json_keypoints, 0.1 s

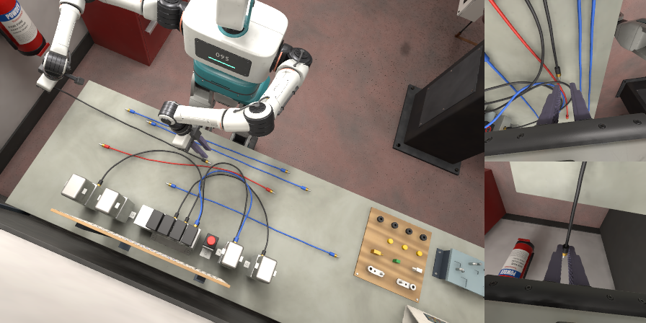R 387 -622 68, 0 -50 -87, 100 1 0, 12. L 394 51 75, 0 50 -87, -100 0 0, 21. Base. Camera 780 214 1241, -33 -1 -94, -37 92 12
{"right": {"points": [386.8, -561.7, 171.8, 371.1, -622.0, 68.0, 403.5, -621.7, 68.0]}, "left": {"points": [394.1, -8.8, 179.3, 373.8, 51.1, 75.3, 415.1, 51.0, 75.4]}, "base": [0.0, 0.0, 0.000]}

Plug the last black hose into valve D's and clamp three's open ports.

{"right": {"points": [386.8, -561.7, 172.0, 377.2, -621.8, 68.1, 397.6, -621.6, 68.1]}, "left": {"points": [399.3, -9.0, 159.9, 382.0, 51.2, 55.8, 419.3, 50.5, 55.9]}}
